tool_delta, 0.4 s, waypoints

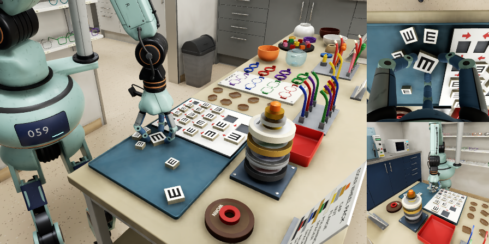R -80 463 680, 0 100 0, 92 0 39, 48, tips 0 -32 146, 28 16 146, -28 16 146. Base. Camera 485, -1 52 85, 100 2 0

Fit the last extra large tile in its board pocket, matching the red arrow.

R500500494500500500485t500507498i490495497m510494496 B500500500
